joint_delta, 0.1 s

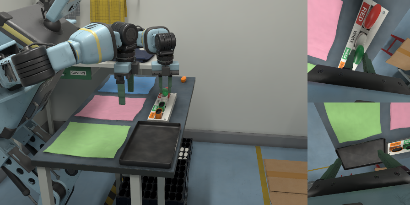R joints 148 48 -97 103 -72 97 -125, 505 -250 188, 0 0 -100, 0 100 0, 110. L joints 123 16 -81 76 87 -99 -19, 589 71 90, 0 0 -100, 98 20 0, 25. Torso joints 299. Base. Camera 811 -1400 642, -17 91 -38, 98 18 -2

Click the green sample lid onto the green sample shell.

R499500499500499499500500 L501461498478498502443495 B500500500
